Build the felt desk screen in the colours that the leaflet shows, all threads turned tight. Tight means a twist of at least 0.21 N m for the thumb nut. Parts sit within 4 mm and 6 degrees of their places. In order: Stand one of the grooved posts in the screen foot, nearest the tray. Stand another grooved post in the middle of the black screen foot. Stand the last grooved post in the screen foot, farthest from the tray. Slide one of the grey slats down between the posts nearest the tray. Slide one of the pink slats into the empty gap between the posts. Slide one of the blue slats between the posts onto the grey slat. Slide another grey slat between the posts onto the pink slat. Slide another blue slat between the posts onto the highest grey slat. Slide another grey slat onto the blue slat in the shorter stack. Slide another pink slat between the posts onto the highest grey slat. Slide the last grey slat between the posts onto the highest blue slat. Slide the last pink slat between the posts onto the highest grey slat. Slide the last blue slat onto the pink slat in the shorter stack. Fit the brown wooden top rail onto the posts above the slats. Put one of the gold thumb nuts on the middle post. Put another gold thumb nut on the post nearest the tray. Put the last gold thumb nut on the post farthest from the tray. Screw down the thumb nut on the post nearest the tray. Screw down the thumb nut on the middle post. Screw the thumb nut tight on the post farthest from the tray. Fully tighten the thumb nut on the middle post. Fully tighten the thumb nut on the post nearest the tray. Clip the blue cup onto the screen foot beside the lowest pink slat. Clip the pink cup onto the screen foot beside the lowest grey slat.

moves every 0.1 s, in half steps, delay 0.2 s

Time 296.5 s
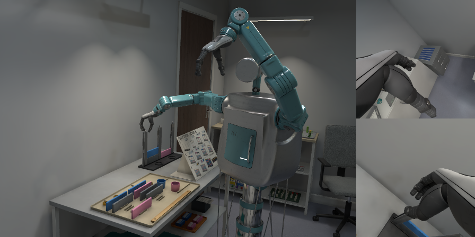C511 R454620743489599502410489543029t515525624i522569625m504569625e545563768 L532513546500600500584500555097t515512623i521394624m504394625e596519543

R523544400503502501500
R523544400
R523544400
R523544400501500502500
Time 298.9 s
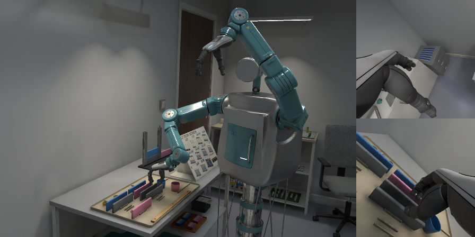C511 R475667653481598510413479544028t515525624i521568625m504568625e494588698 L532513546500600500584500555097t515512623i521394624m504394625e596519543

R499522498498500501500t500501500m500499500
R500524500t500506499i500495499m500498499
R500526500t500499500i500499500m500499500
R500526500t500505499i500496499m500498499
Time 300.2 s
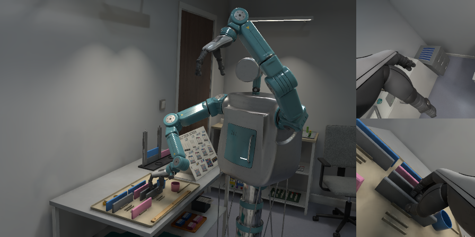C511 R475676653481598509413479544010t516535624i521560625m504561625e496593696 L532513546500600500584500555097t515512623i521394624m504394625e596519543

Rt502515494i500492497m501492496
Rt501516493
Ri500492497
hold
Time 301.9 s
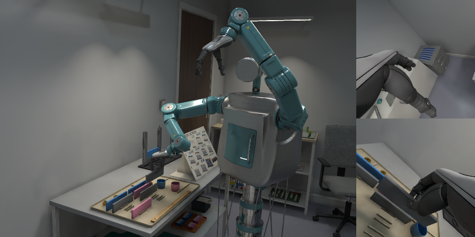C511 R476645653481598509413479544004t517539622i523558624m505558623e492577703 L532513546500600500584500555097t515512623i521394624m504394625e596519543

R497396499e493420505
R500396500e497406499
R500396500e502398499
R500398500e512398502
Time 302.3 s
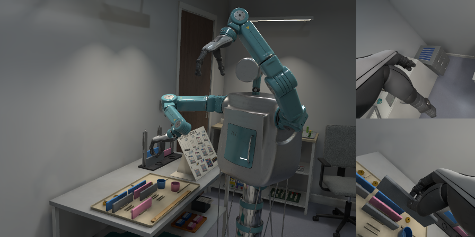C511 R476622653481598509413479544004t517539622i523558624m505558623e490561705 L532513546500600500584500555097t515512623i521394624m504394625e596519543

R500408500e517406504
R500420500e520420503
R500440500e520436501
R500462500e516454498
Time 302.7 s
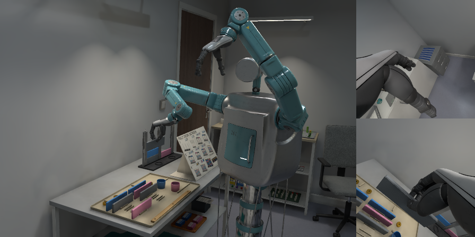C511 R476603653481598509413479544004t517539622i523558624m505558623e494541706 L532513546500600500584500555097t515512623i521394624m504394625e596519543

R497482499e508476499
hold
hold
R500500500
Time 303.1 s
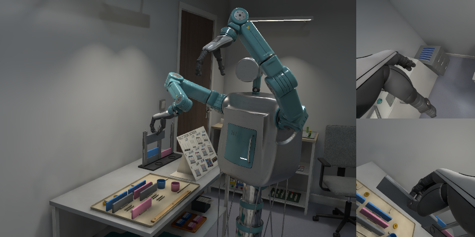C511 R476597653481598509413479544004t517539622i523558624m505558623e496535706 L532513546500600500584500555097t515512623i521394624m504394625e596519543

B499499499
B496496491
B489490477
B481483461
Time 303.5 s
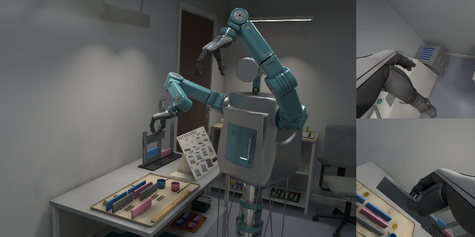C511 R476597657481598510414478546004t517539622i523558624m505558623e497535708 L530513548500600500585500553097t515512623i521394624m504394625e595519544

B474477448
B470473439
B467471433
B466470432
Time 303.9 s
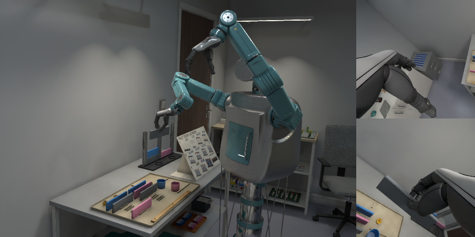C511 R484598694483598513423479560004t517539622i523558624m505558623e510535737 L519513578500600500592500538097t515512623i521394624m504394625e584519560

B468472435
B472475442
B477480453
B484486468
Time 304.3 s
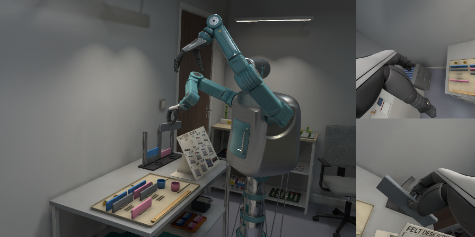C511 R500598735485598515435479573004t517539622i523558624m505558623e535535773 L513513614500600500598500520097t515512623i521394624m504394625e572519584

B492493484
hold
hold
hold
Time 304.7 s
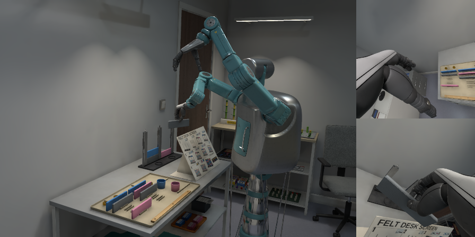C511 R505597743486598516439479576004t517539622i523558624m505558623e545535783 L512513622500600500599500516097t515512623i521394624m504394625e570519592

hold
hold
hold
hold
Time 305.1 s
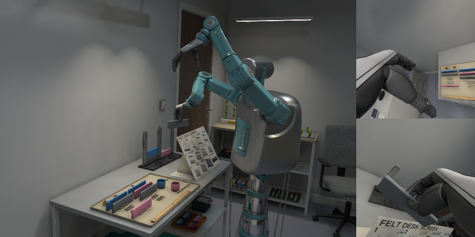C511 R505597742486598516439479576004t517539622i523558624m505558623e545535782 L512513621500600500599500516097t515512623i521394624m504394625e570519592

hold
hold
R500500503
R497500514500498500500
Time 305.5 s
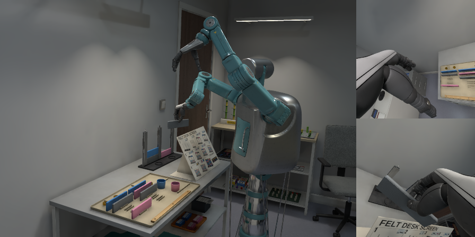C511 R505598742486598516439479576004t517539622i523558624m505558623e545535782 L512513621500600500599500516097t515512623i521394624m504394625e570519592

R495502528501496499500
R488504553501492499500
R483504575501488499500
R482504594501486499500e566528581
